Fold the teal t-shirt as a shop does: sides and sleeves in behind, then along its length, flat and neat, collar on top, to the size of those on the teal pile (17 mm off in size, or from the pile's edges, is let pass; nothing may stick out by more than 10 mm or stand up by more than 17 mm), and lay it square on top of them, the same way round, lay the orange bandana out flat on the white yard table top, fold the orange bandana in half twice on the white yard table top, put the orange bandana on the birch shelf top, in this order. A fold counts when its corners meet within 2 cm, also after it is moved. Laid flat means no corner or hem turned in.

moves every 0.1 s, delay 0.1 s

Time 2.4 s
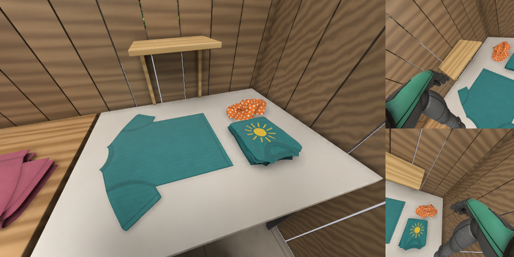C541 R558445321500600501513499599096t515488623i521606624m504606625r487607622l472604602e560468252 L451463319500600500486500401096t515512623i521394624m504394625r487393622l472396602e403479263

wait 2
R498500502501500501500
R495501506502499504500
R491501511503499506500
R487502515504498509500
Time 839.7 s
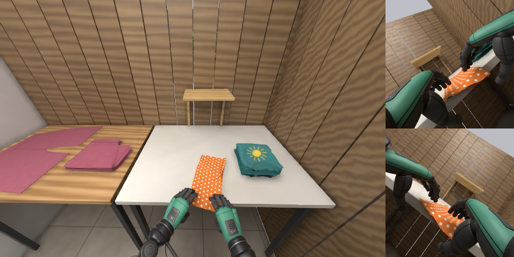C531 R521635320482569570482428567071t515504624i521590625m504590625r488590622l473592608e599592222 L495636326537569562464572441072t515497624i521409625m504410625r487409622l472408608e403594235

R497508506 L500507502
R498509502 L500507502
R499508500 L500505501
R500506500 L500504500
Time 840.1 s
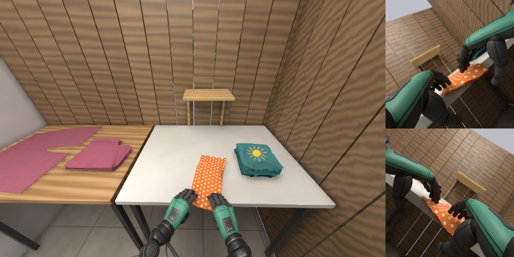C531 R519639323481569570482428567071t515504624i521590625m504590625r488590622l473592608e596593224 L496639327538569562464572441072t515497624i521409625m504410625r487409622l472408608e404595236

hold
R500501500
R500500500
L500500500
hold
R500500500 L500501500
R500501500 L500502500
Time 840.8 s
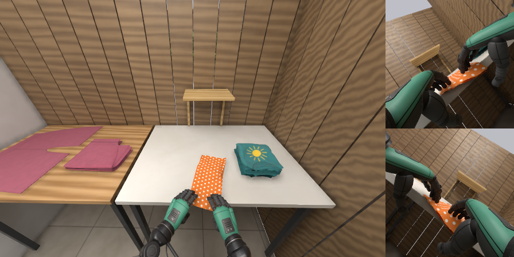C531 R519640323481569570482428567071t515504624i521590625m504590625r488590622l473592608e595594224 L495640327538569562464572441072t515497624i521409625m504410625r487409622l472408608e404595236

R500502500
L500501499
L500501498500499500500i500501500
R501500499 L501501497
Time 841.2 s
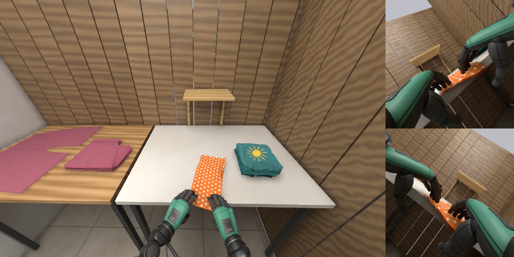C531 R519641323482569570482428567071t515504624i521590625m504590625r488590622l473592608e595594224 L495641327538569562464572441073t515497624i521409625m504409625r487409622l472408608e404595236

R501500499500499500500 L501501496500498500500
R502500499500498500500 L501500495m501502500
R502500500500497500500 L501500494499498500500i500502500
R502500499 L501500494499498501500m500503500
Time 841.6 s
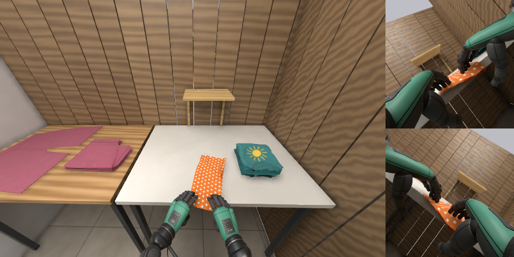C531 R520641322481569570481428567072t515504624i521590625m504591625r488590622l473592608e596594224 L496641326536569563465572440073t515497624i521408625m504408625r487409622l472408608e405595235

R501500499499498500500 L501500494500498501500i500503501m500503500
R501500499499498500500 L501501494500498500500
R501500500500498500500 L501501494
R501500500m500499499 L501501495500498500500m500503500
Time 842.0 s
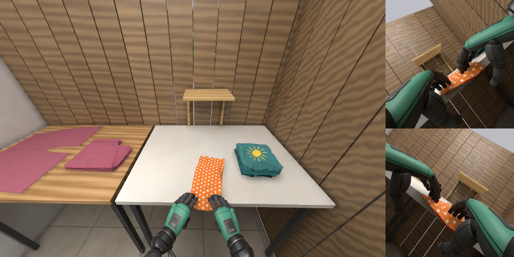C531 R520641322479570568479428566072t515504624i521591625m504591625r488590622l473592608e597592224 L496641323534569564467572439073t515497624i521409626m504409625r487409622l472408608e406596232

R501500499500499500500 L500501496i500503500
R501500499 L500501497
R501500500500499500500 L500501498i500504500
L500501499499500500500
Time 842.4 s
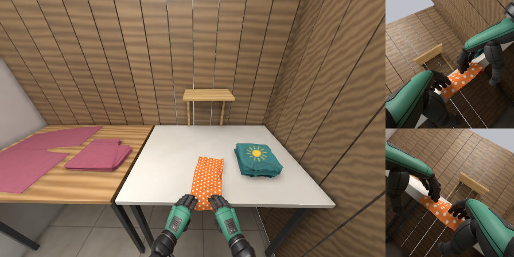C531 R521641322477569568478428566072t515504624i521591625m504590625r488590622l473592608e598592224 L496641322533569564468572439073t515497624i521409626m504409625r487409622l472408608e406596231

hold
Rm500500501
Ri499500500
L500501499500500500500
R500498500502499501500 L500499499502499499500m500503500
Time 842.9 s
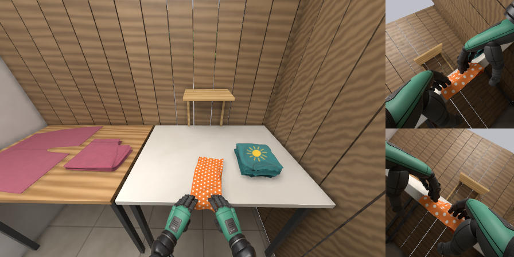C531 R521641322477569568478428566072t515504624i521591625m504591625r488590622l473592608e598592224 L496640321533569564468572438072t515497624i521410625m504409625r487409622l472408608e406596230

R500496499505499502500 L501497499504499498500
R500495500506499503500 L501495500506499497500
R500496500506499503500 L501494502506499497500i500500499m500500501
R500496501507499502500 L501495503506499497500i500498500m500498500
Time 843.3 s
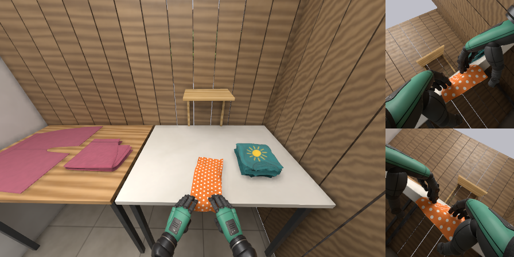C531 R521639322475565572479424561072t515504624i521591625m504590625r488590622l473592608e598592224 L496639321534565568471576442069t515497624i521412626m504412625r487409622l472408608e406596231

R500496501507499502500 L502495503506499497500i500497500
R499497502506499502500 L502495504506499497500
R499498502506499502500 L502496504506499497500m500499500
R500499502504499502500 L501498503504499498500
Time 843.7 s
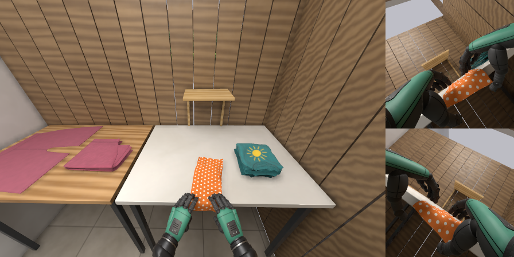C531 R520638322472558577480418554072t515504624i521591625m504590625r488590622l473592608e598592226 L497637322535558574475582448072t515497624i521410625m504410625r487409622l472408608e407597233

L501499501
R500499500
hold
L500500500
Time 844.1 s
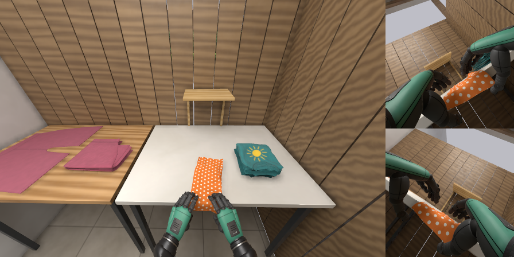C531 R520637323470554578481416551072t515504624i521591625m504590625r488590622l473592608e598592227 L497636323536555576477584451072t515497624i521410625m504410625r487409622l472408608e408597234

R500500501t500506500i500495500m500496500r500496500l500496501 L500500501t500495500i500504500m500504500r500504500l500504501
R500501503501500500500i500494500m500495500r500495500l500495501 L501500503501500500500i500510500m500505500r500509500l500505501
R499501505502499500500t500506500i500494500m500495500r500495500l500495501 L501500505502499499500t500495500i500505500m500505500r500504500l500505501
R499501505t500505500i500494500m500495500r500495500l500495500 L501500505t500495500i500504500m500505500r500505500l500505500
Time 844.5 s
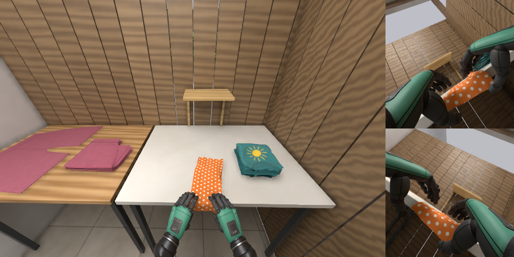C531 R520637324470554579481416550062t515508624i521586625m504586625r488587622l473588609e597592227 L498636324536554576477584451063t515493624i521416626m504414625r487415622l473413609e408597234

R499500505502499501500t500504500m500495500r500495500l500496500 L501501505501499499500t500495500i500503500m500505500r500503500l500504500
R500501504t500506500i500497500m500498500r500494500l500495500 L501501504502500499500t501500500i500501500m500501500
R500501503502500501500t500501500m500499500r500499500l499500500 L500501503t501494500i500504500m500502500
R500501503t500505500i500497500m500498500r500496500l500496500 L500500503502499500500t500499500i500501500
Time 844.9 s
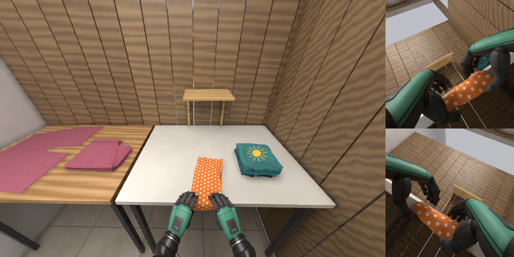C531 R520637326468552580481414548052t515514624i520581625m504582626r488580622l473582609e596592229 L498637326536551578479586453056t515489624i521419626m504418625r487418622l472417609e410598236

R500500503501499501500t500499500i501500500m500498500r500501500l500501500 L501500503t500496500i500502500
R500499504501499500500m500499500 L501500504t499500500i500499500m500501500
R499499503 L501500503
R499500502 Lt500501500
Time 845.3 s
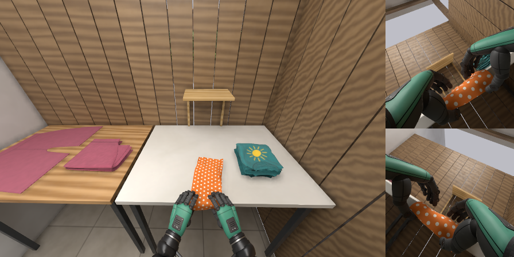C531 R520637327468550580481413546051t515514624i521580625m504580626r488581622l473582609e596592230 L498637328535550579479586454051t515486624i521420626m504419626r487419622l472417609e411598237

hold
hold
hold
R501499496t500499500m500501500r500501500l500501500
R502498493501500501500t500493500i500506500m500507500r500506500l500507500
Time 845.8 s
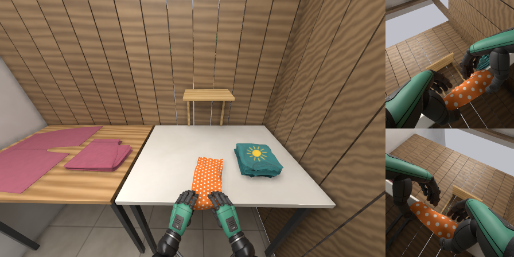C531 R520637327468550580481413546052t515514624i521581625m504580626r488581622l473583609e595593231 L498637328535550579479586454052t515487624i521420626m504419626r487419622l472417609e411599237

R502498492t500491500i500509500m500509500r500509500l500508499
R501498494501500501500
R501500495501500500500l500502499
R501501496502500500500
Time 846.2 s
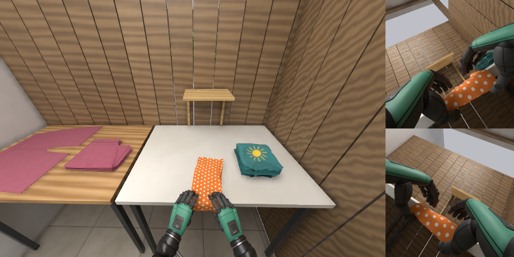C531 R520637325467549581482413545068t515505624i521589625m504589626r488589622l473588609e597592229 L498637328535550579479586454052t515487624i521420626m504419626r487419622l472417609e411599237

R501503497
R500504498
R499505501
R499504504
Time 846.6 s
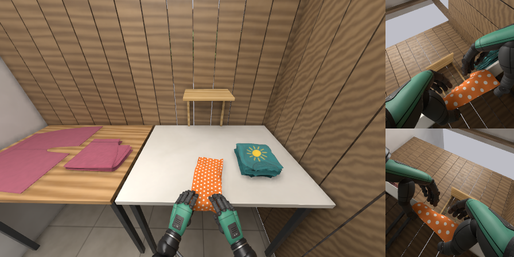C531 R521638323467547582482412544070t515505624i521589625m504589626r488590622l473588609e596592229 L498637328535550579479586454052t515487624i521420626m504419626r487419622l472417609e411599237

R499502508
R498500510
R498500511
R499500511
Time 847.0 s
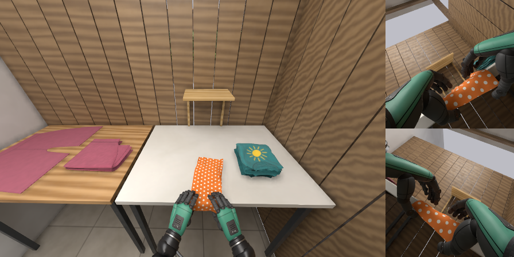C531 R520639327467547582482412544070t515505624i521589625m504589626r488590622l473588609e595593231 L498637328535550579479586454052t515487624i521420626m504419626r487419622l472417609e411599237

R499499509
R499499507
R499499505
R500499504
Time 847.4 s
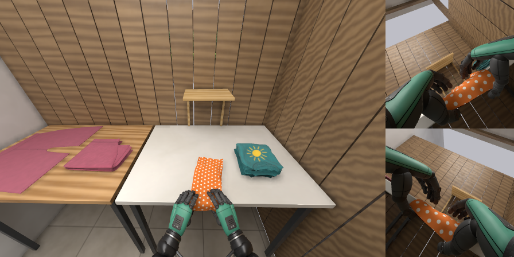C531 R520639330467547582482412544070t515505624i521589625m504589626r488590622l473588609e593593233 L498637328535550579479586454052t515487624i521420626m504419626r487419622l472417609e411599237

hold
hold
hold
R500500503 L500500501
R500500505
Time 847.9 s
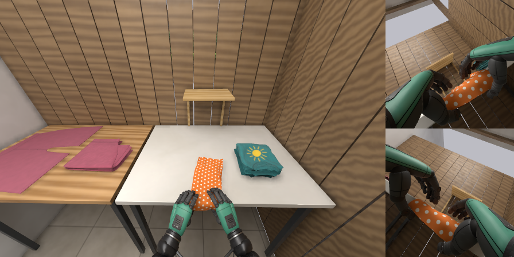C531 R520639331467547582482412544070t515505624i521589625m504589626r488590622l473588609e593594234 L498637328535550579479586454052t515487624i521420626m504419626r487419622l472417609e411599237

R500499505499500500500
R500498503 L500499500
R500496500499500499500
R500495496499500499500
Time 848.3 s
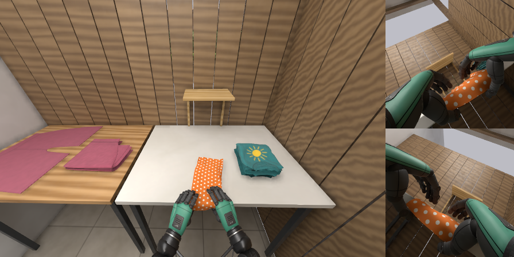C531 R519638333467548581482412545070t515505624i521589625m504589626r488590622l473588609e593593234 L498637328535550579479586454052t515487624i521420626m504419626r487419622l472417609e411599237

R499495493 L499499500
R499496492499500500500 L500498499
R499496491 L500498498
R500496491 L500497498
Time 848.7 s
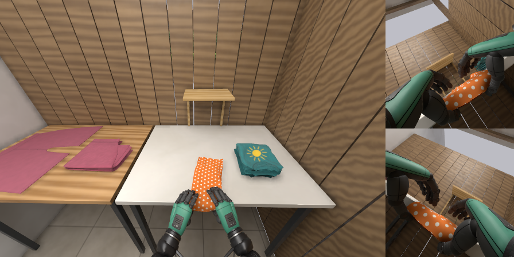C531 R519637330468550581482413546070t515505624i521589625m504589626r488590622l473588609e594593233 L498636328535550579479586454052t515487624i521420626m504419626r487419622l472417609e411598237

R500495491 L500496498
R500493492 L500495497
R500493493 L500496497
R500493494 L500496498
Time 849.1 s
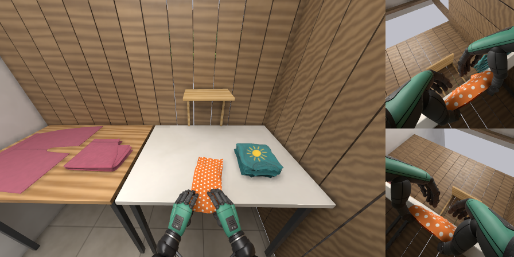C531 R519634327468550580481413546070t515505624i521589625m504589626r488590622l473588609e596592230 L498635327535550579479586454052t515487624i521420626m504419626r487419622l472417609e410598236

R500494495 L500496498
R500494497
L500498499
hold
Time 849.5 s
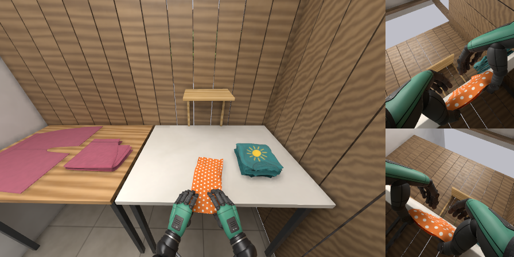C531 R519632325468550580482413546070t515505624i521589625m504589626r488590622l473588609e598591228 L498634326535550579479586454052t515487624i521420626m504419626r487419622l472417609e410598235

hold
hold
R500499498t500506500i500494500m500495500r500495500l499498500 L499500499t500495500i500505500m500505500r500505500l500504500
R500499497l499498500 L499499498
R500499496t500506500i500494500m500495500r500495500l499499499 L499498497i500505500m500505500r500505500l500504500
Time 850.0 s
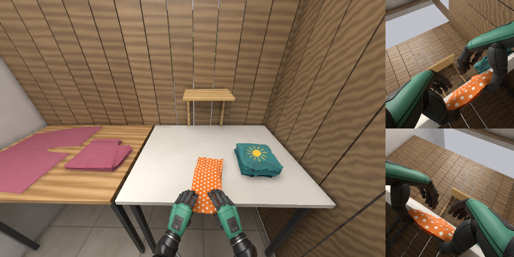C531 R519632324467550580482413546064t515507624i521586625m504587626r488587622l473585610e598591228 L498633326535550579479586454048t515485624i521422626m504422626r487421622l472419609e409598235

R501500496t500505500i500494500m500495500r500495500l499502499 L499498497t500496500i500506500m500505500r500506500l500504500
R501500497498500499500t500505500i500495500m500495500r500495500l499503498 L499499498499500500500t500496500i500506500m500505500r500506500l500504500
R500499498497500499500t500504500i500495500m500495500r500495500l499504498 L500499498497500501500t500496500i500506500m500505500r500506500l500504500
R499498499496500499500t500504500i500495500m500495500r500495500l499508498 L500498498496500501500t500496500i500506500m500505500r500506500l500504500
